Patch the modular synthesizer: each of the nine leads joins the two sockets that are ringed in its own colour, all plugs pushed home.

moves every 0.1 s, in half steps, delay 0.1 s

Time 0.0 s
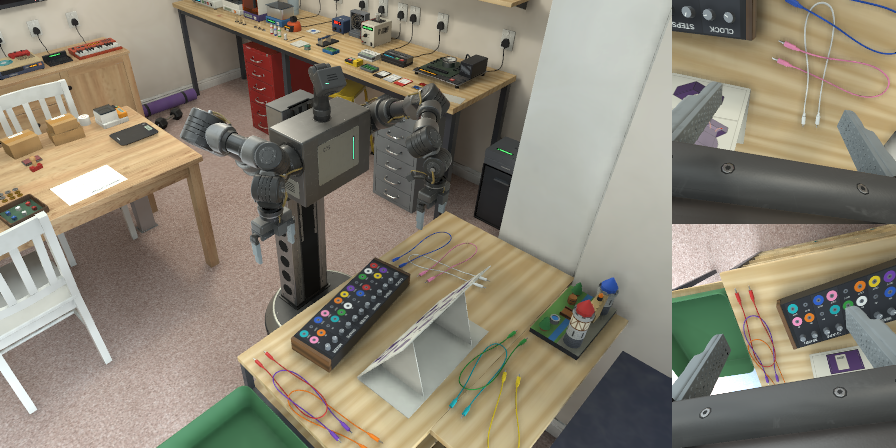C538 R458744529500600500569500572110e411668571 L579762588500600500569500572110e581688651

hold
R500496500 L500498500
R500490500e500490500 L500490500e500490500
R500480500e500480500 L500480500e500480500
R501470501e499470499 L501468501e501468501
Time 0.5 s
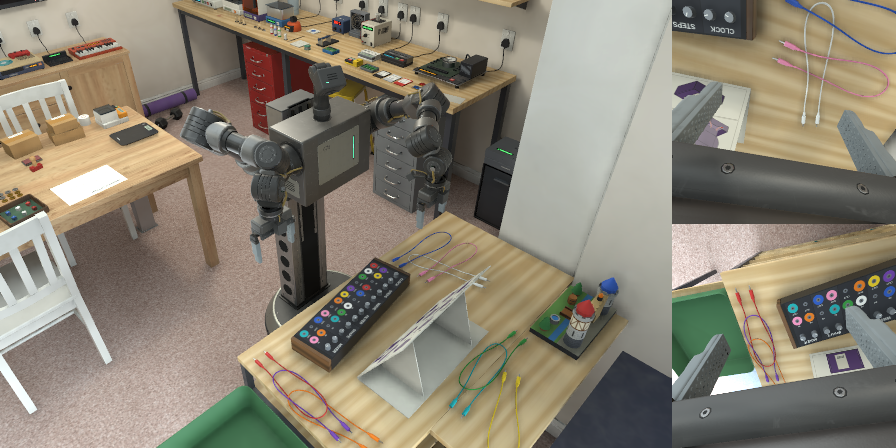C538 R458742529500600500569500572110e411666571 L579760588500600500569500572110e580686651

R500460503e500462500 L500460503e500462500
R500452503e500456503 L499452501e499456501
R500448500e503452506 L500448500e494454500
R500452500e503454503 L500454500e497456500
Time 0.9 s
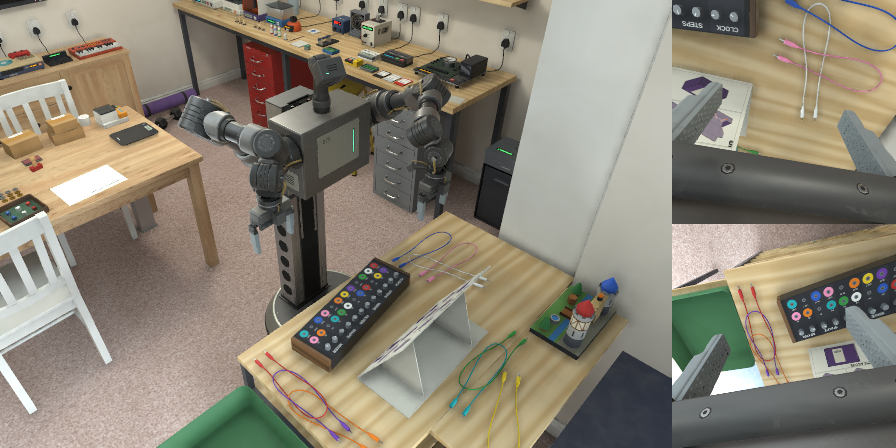C538 R458732529500600500569500572110e411657572 L579750588500600500569500572110e580677651

R500454500e501456501 L500456500e500456500
R500456500e500456500 L500456500e500456500
R500456500e500456500 L501454501e500456500
R499460501e499460499 L501460501e503458500
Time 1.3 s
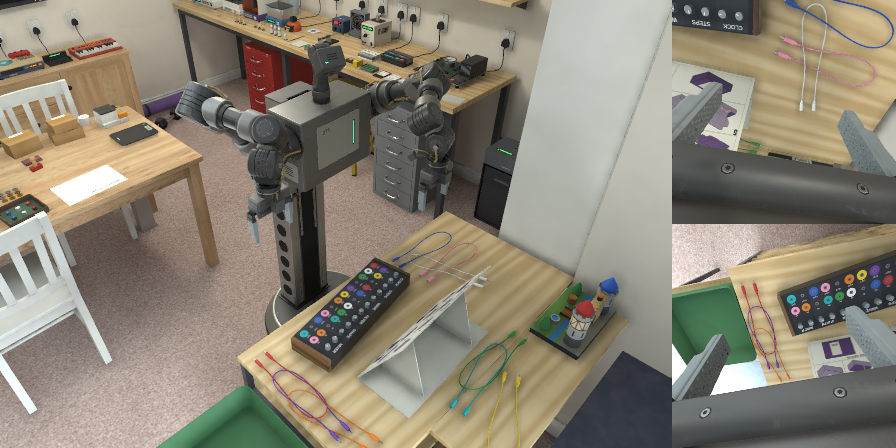C538 R458723529500600500569500572110e411648572 L579741588500600500569500572110e580668651

R500458500e499458499 L500458500e500456500
R501456501e500456500 L500456500e500456500
R501454501e501454501 L500454500e500456500
R500456500e500456500 L500456500e501456501
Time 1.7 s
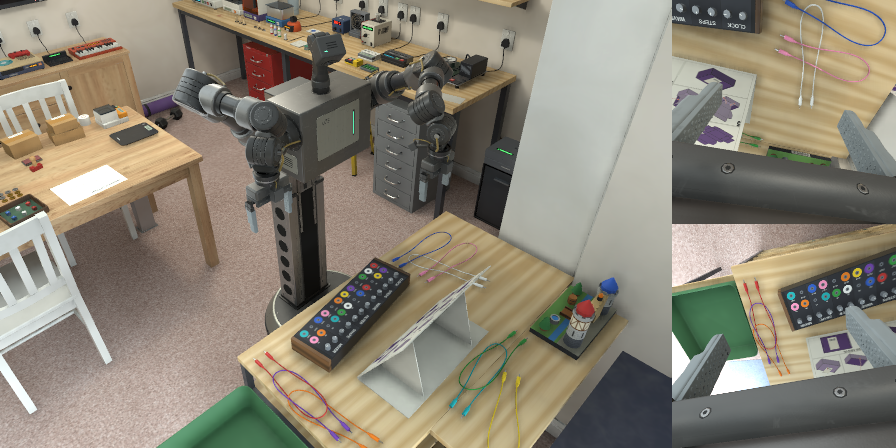C538 R458714529500600500569500572110e411639572 L579732588500600500569500572110e580659651

R500456500e500458500 L500458503e500456500
R500458500e499460499 L500460503e500458500
R500458500e500458500 L500458500e500460500
R500458500e500456500 L500456500e500458500
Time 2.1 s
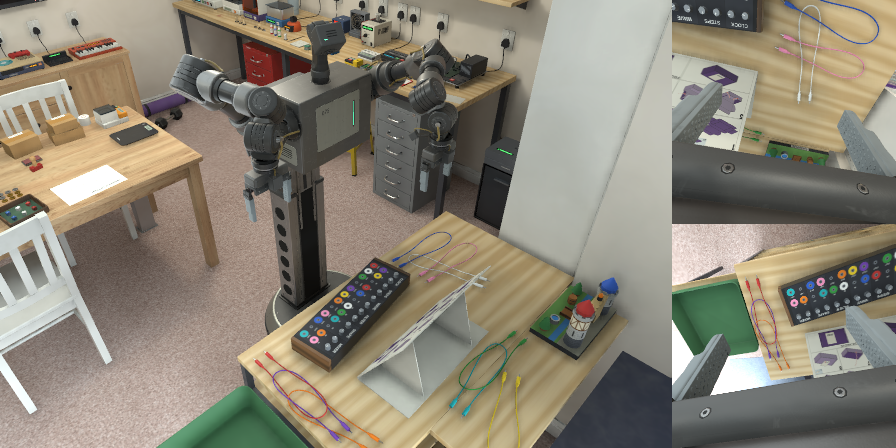C538 R458705529500600500569500572110e411630572 L579723588500600500569500572110e580650651

R499458501e500458500 L500458500e500458500
R500460503e499460499 L500460500e500460500
R501458501e500458500 L500458500e500458500
R500458500e500458500 L500458500e500458500
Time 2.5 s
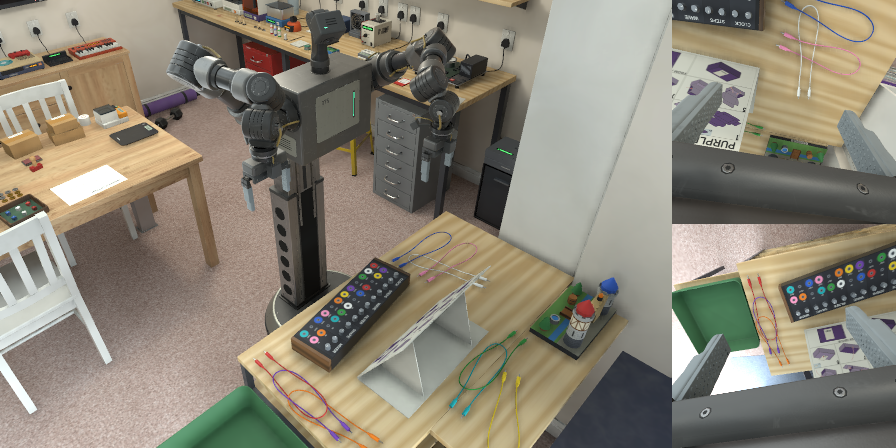C538 R458695529500600500569500572110e411621572 L579713588500600500569500572110e580641651

R500458500e500458500 L501460501e500458500
R500458500e500458500 L501458501e500460500
R500460500e499460499 L500460500e503460500
R501468501e496464496 L500468500e506464500
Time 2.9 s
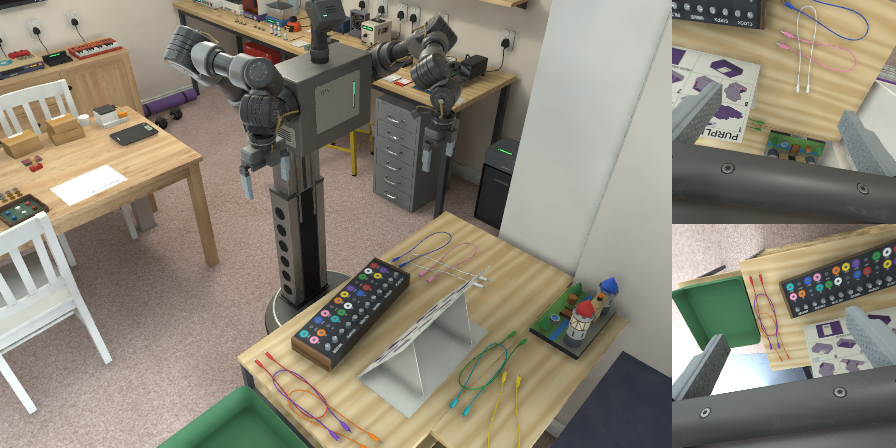C538 R458687529500600500569500572110e411612572 L579706588500600500569500572110e580632651

R501478501e497472494 L499478501e506472500
R500488500 L500488500
hold
hold
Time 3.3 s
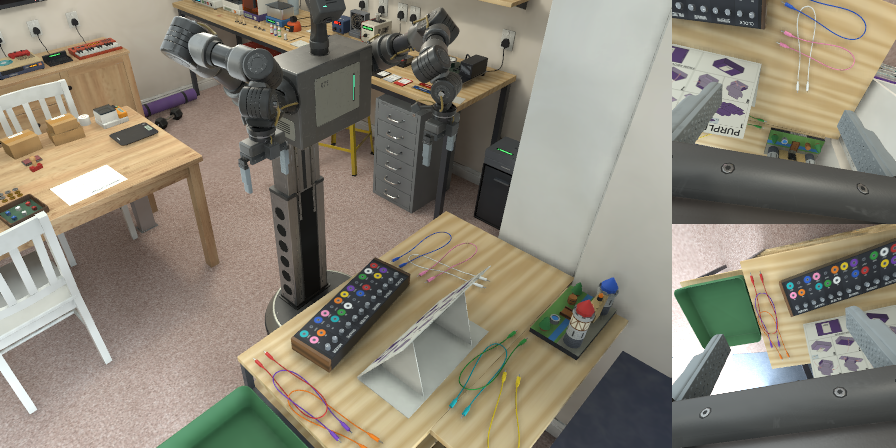C538 R458684529500600500569500572110e411609571 L579703588500600500569500572110e580629650

hold
hold
hold
B495500500
B482500500
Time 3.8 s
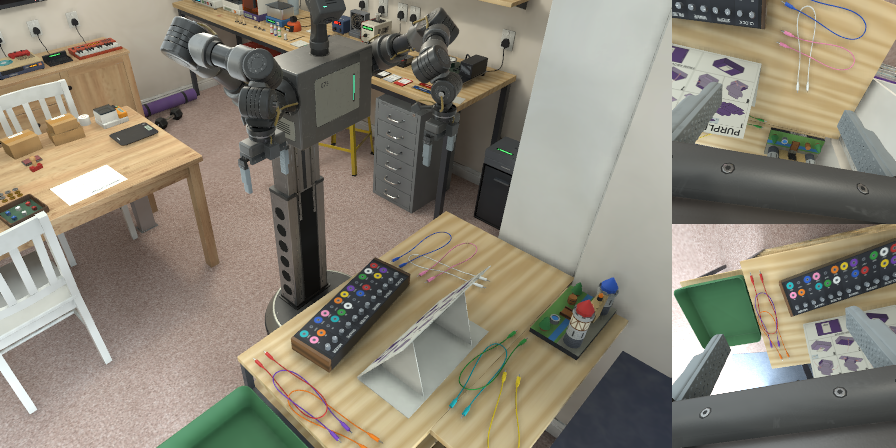C538 R458684529500600500569500572110e410609572 L579703588500600500569500572110e580629651

B466500500
B455500500
B450500500
B451500500
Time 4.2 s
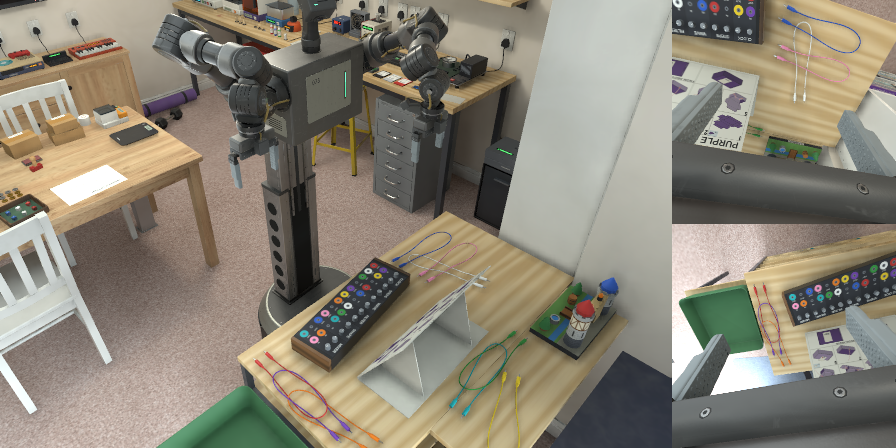C538 R445685541500600500569500572110e398609584 L566703600500600500569500572110e567629663

B459500500
B475500500
B491500499
B500500492
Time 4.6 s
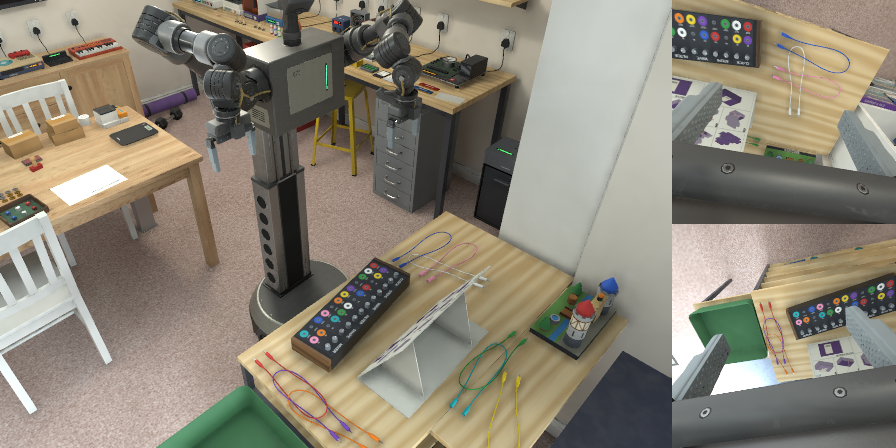C538 R434684552501600499569500572110e388609593 L555702610501600499569500572110e558629672

B502500480
R497500500 L497500500 B501500467
R484496510 B500500456
B499500446
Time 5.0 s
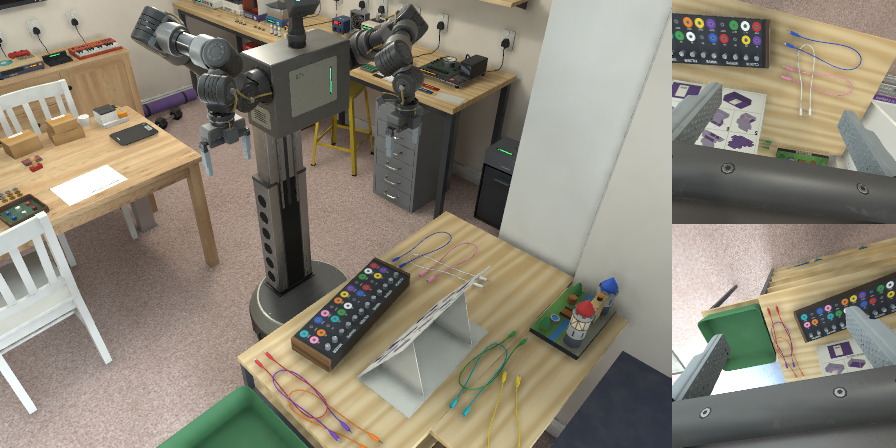C538 R423684552500600500575500566110e379609599 L549703600499600500576500566110e555629662

R490498504 L491496503 B499500437
L501502496 B500500431
B501500428
R504500499 B500500425
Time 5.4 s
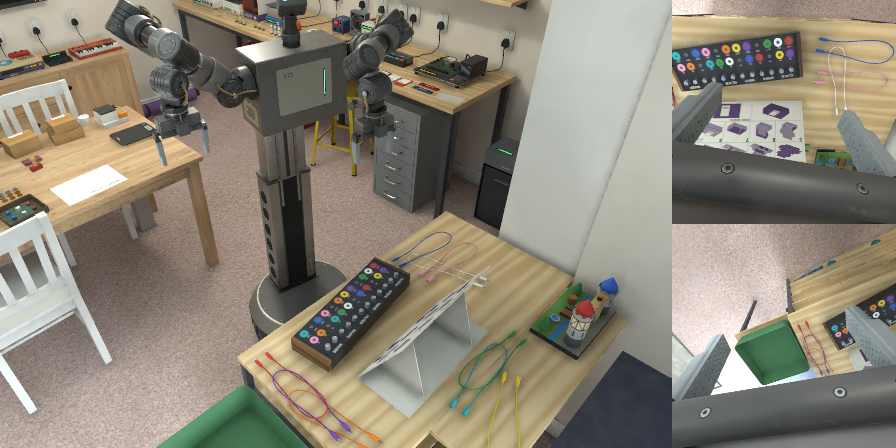C538 R391684563500600500587500549110e358609618 L524703584500600500587500549110e544629643

L499498501 B500500424
B500500426
B500500430
B500500436
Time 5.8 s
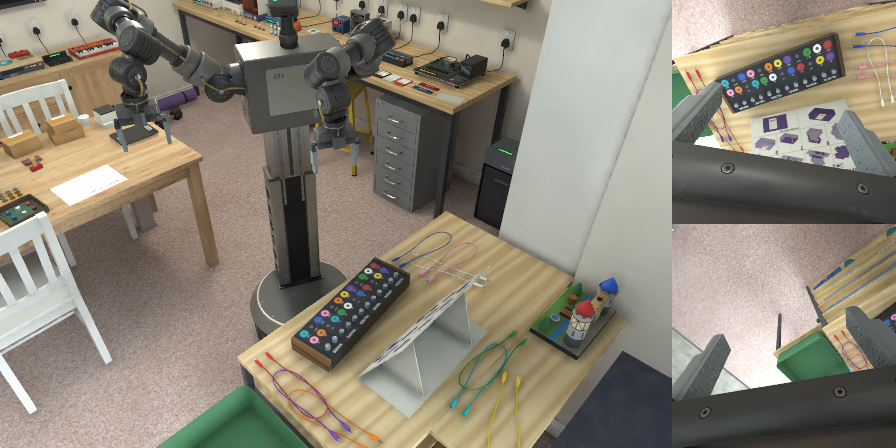C538 R357684585500600500597500525110e340609643 L490702572500600500597500525110e527629626

R506500497 B500500444
L509502497 B500500453
B500500464
R503498500 L504500501 B500500475
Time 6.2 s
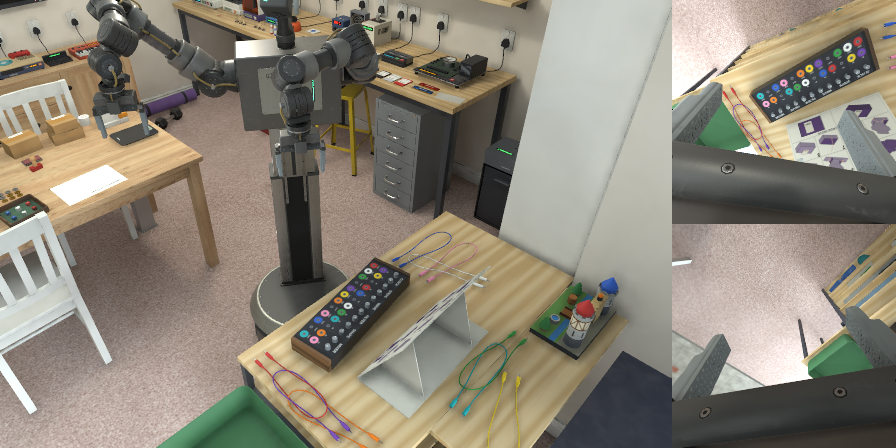C538 R343684598500600500599500513110e332609661 L474703568500600500599500513110e514629617

R503498500 L503498503 B500500487
R504498499 L504498501
hold
L506502497
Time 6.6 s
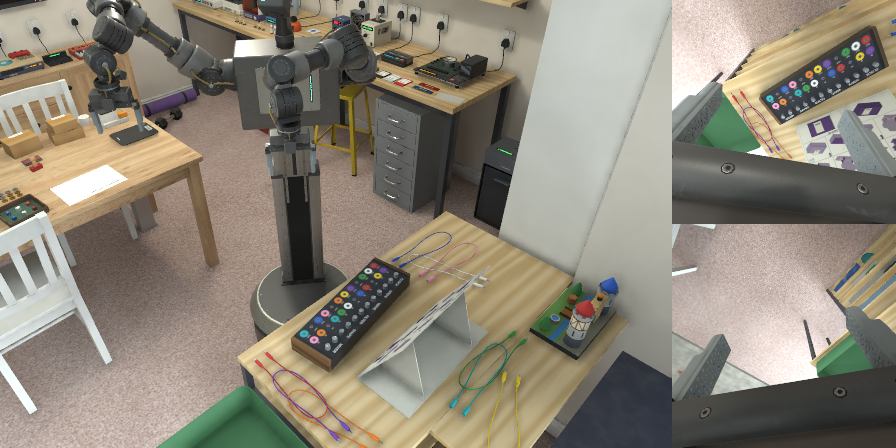C538 R341684601500600500599500511110e331609663 L471702569500600500599500511110e512629615

hold
hold
R499500501
hold
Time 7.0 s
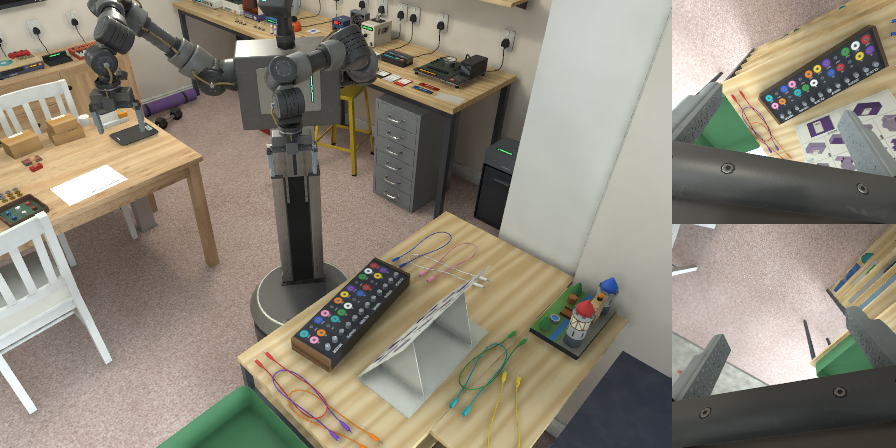C538 R341684601500600500599500511110e332609663 L471703568500600500599500511110e513629615

hold
hold
L503516500500502500460
L506534503500504500460e518510493
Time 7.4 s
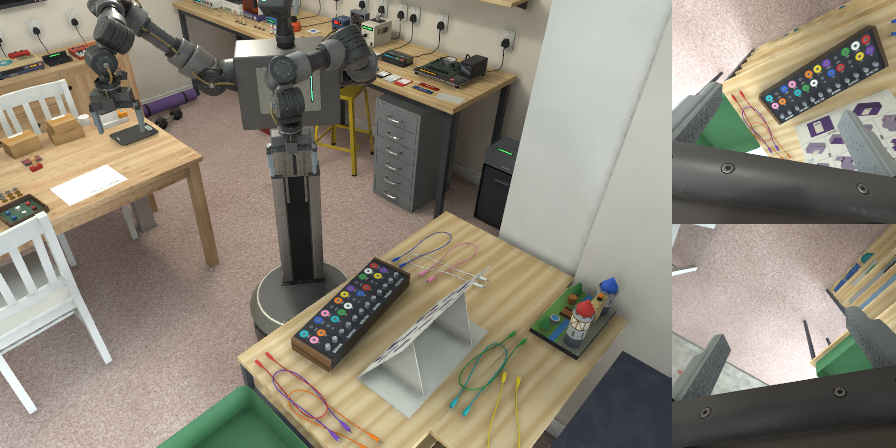C538 R341684601500600500599500511110e332609663 L471705568500600500599500510099e513629615

L516554507497512503460
L528566514497524506460
L539572520494542508460
L549568522490554510461
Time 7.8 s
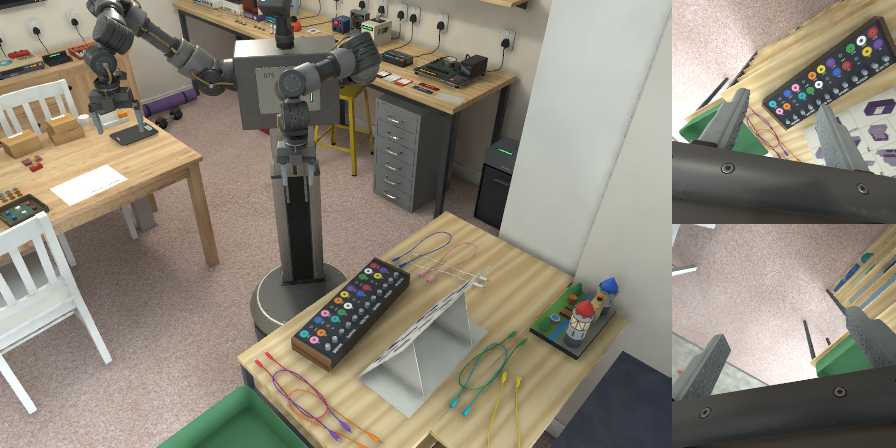C538 R341684600500600500599500511110e332609663 L476717571497600498600503493049e526634611

L551558523487560510500e591518498
L547552524489564508500e586514505
L544544524486564508500e581514508
L545542523484564507500e579516512
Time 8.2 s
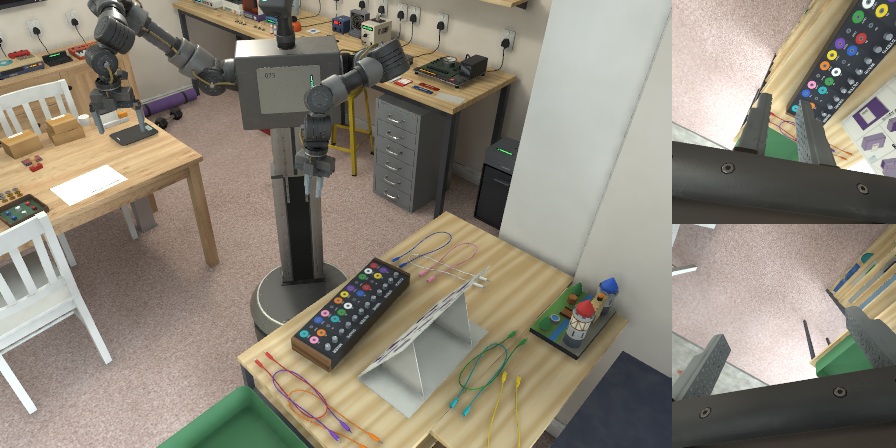C538 R341684601500600500599500511110e332609663 L487729576487599491583506444024e544638612

L548540523483562506500
L549540524482562504500
L551538523482562504500
L549538524480562503500
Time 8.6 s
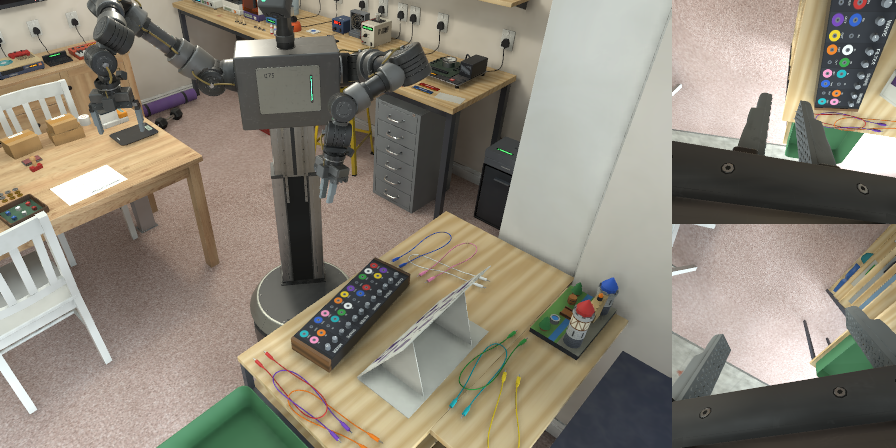C538 R341684600500600500599500511110e332609663 L496737580479597486554500416024e560642615

L549540524477562503500e572526525
L549540524476562501500
L549538524475560500500
L549540524472560500500
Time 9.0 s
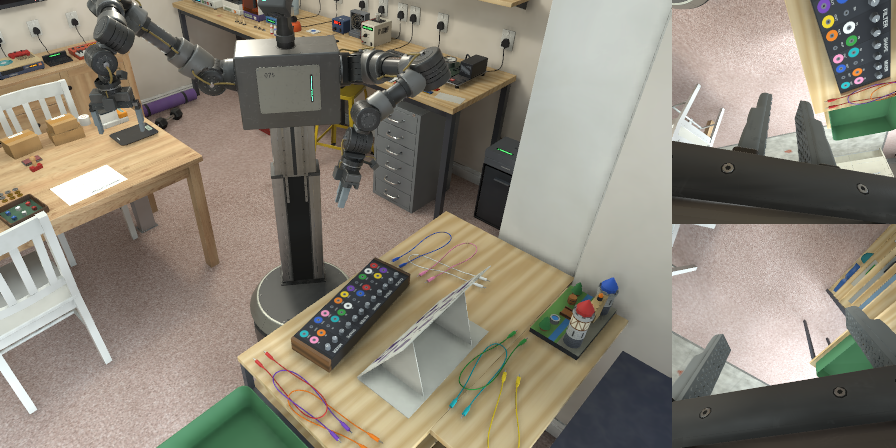C538 R341684601500600500599500511110e331609663 L506745586471594481513484402024e576649621

L549540524470560498500e577554542
L549540524470560498500e583572550
L549538524469560497500e577570556
L549538524468558496500
